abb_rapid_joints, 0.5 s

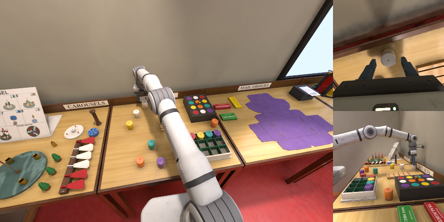R joints -15 69 36 -2 72 25, 802 191 69, 6 -1 -100, -16 -99 0, 64. Torso joints 489. Base. Camera 5 139 705, 71 -10 -69, -14 -99 0
MoveAbsJ [-14.9,68.8,35.9,-1.6,72.2,24.7], vmax, fine, tool0;
g_MoveTo 64.0;
Set_torso [489.1];
Set_base [0.0,0.0,0.0];

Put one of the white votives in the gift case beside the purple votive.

MoveAbsJ [-14.9,70.1,36.4,-1.7,70.3,24.7], vmax, fine, tool0;
g_MoveTo 38.0;
